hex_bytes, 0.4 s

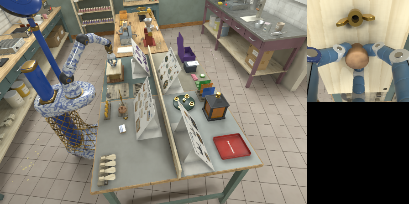R -477 979 1587, 3 100 -3, 92 -4 -40, 15, tips 0 -19 144, 13 8 145, -10 8 145. Base. Camera 1095, -4 70 72, 100 6 0

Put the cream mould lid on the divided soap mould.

8027FC894800800800FFA800800800800800800800800800800800800
